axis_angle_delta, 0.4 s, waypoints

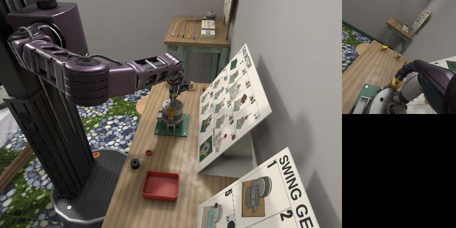R 475 -32 111, -8 5 -100, 32 95 2, 34, tips 13 15 104, 20 61 106, 6 62 105, -8 34 55, -18 33 50. Base. Camera 542 -719 578, -9 77 -63, 99 12 0

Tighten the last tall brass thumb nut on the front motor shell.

position: -0.3 0.1 0.2; rotation: -0.55 -0.83 0.00 4.9; gripper: 3.2; thumb: 0.0 0.2 0.0; index: 0.0 0.0 0.0; middle: 0.0 0.0 0.0; ring: 0.0 0.0 -0.1; little: 0.0 0.0 0.0
base: 0.0 0.0 0.0
